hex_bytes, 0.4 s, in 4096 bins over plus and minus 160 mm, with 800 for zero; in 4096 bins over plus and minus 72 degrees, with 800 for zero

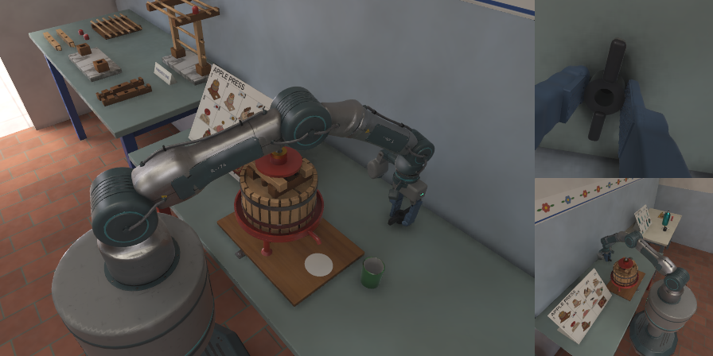R 371 884 830, 0 100 0, -55 0 83, 35. Base. Camera 904, -1 66 75, 100 2 0

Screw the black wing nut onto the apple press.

9CD8CB45F80780569DB7D800800800
